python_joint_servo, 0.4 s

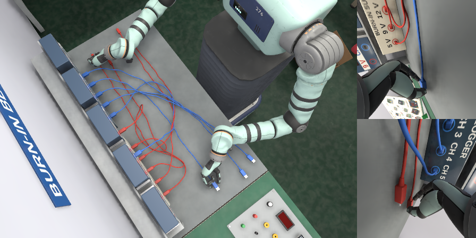R joints 27 27 -23 80 -2 -78 31, 572 -367 16, 12 -78 -62, 99 15 0, 10, tips 13 23 104, 13 56 105, 5 37 62. L joints 9 28 -18 103 -4 -85 31, 470 381 17, 9 78 -61, -99 11 0, 12, tips 12 -22 104, 13 -56 106, 5 -37 62. Torso joints 279. Base. Camera 607 311 1094, -16 -20 -97, -81 58 1
right.servo_j([0.478, 0.467, -0.398, 1.404, -0.031, -1.356, 0.536])
right.gripper.move(0.010)
right.move_thumb(0.013, 0.023, 0.104)
right.move_index(0.013, 0.056, 0.105)
right.move_middle(0.005, 0.037, 0.062)
left.servo_j([0.162, 0.483, -0.316, 1.797, -0.065, -1.488, 0.536])
left.gripper.move(0.012)
left.move_thumb(0.012, -0.022, 0.104)
left.move_index(0.013, -0.056, 0.106)
left.move_middle(0.005, -0.037, 0.062)
torso.move(0.279)
base.move(0.000, 0.000, 0.000)

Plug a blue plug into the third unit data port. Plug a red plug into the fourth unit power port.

right.servo_j([0.478, 0.464, -0.404, 1.389, -0.041, -1.341, 0.543])
right.gripper.move(0.001)
right.move_thumb(0.013, 0.028, 0.104)
right.move_index(0.014, 0.047, 0.105)
left.servo_j([0.161, 0.483, -0.322, 1.783, -0.075, -1.474, 0.543])
left.gripper.move(0.001)
left.move_thumb(0.013, -0.029, 0.104)
left.move_index(0.013, -0.048, 0.106)
left.move_middle(0.005, -0.036, 0.062)
